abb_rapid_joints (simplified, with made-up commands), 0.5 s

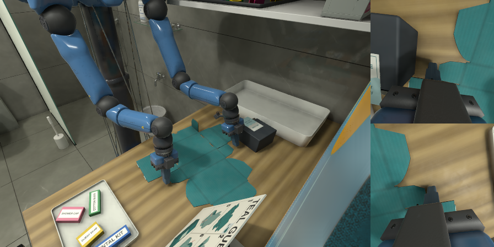R joints -15 22 81 -13 -92 18, 608 -128 27, 24 -17 -96, -11 -98 14, 0. L joints 1 26 76 -6 -86 -9, 649 247 27, 27 10 -96, -11 -98 -14, 0. Torso joints 770. Base. Camera 1010 -358 668, -61 50 -62, 63 77 0
T_ROB_R: MoveAbsJ [-14.7,22.3,80.8,-12.8,-91.6,18.5], v10, fine, tool0;
T_ROB_R: g_MoveTo 0.0;
T_ROB_L: MoveAbsJ [0.9,25.6,75.6,-5.8,-85.6,-8.9], v10, fine, tool0;
T_ROB_L: g_MoveTo 0.0;
Set_torso [769.8];
Set_base [0.0,0.0,0.0];

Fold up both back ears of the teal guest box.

T_ROB_R: MoveAbsJ [-14.4,22.5,78.3,-10.0,-88.4,19.4], v40, fine, tool0;
T_ROB_R: g_MoveTo 0.1;
T_ROB_L: MoveAbsJ [1.6,26.7,72.7,-0.3,-84.8,-8.5], v50, fine, tool0;
T_ROB_L: g_MoveTo 0.2;
Set_base [0.1,0.0,0.0];
